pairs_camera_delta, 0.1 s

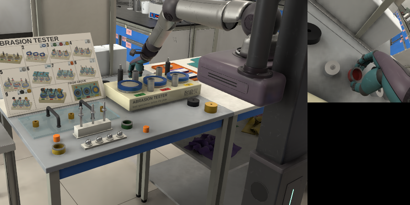R -92 -118 1738, -6 92 38, -62 -34 71, 36, tips 15 21 124, 24 72 125, 6 71 125, -10 40 63, -21 39 57. Base. Camera 584, 6 -92 -39

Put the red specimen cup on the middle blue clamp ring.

position x=+0 y=-7 z=-3 rotation rx=+0.0 ry=-0.4 rz=-0.3 grip=-15 thumb thumb_x=+1 thumb_y=+9 thumb_z=-1 index index_x=-1 index_y=-5 index_z=-1 middle middle_x=+0 middle_y=-4 middle_z=-1 ring ring_x=+0 ring_y=+0 ring_z=-3 little little_x=+1 little_y=+1 little_z=-2 | base forward=+0 left=+0 turn_left=+0.0
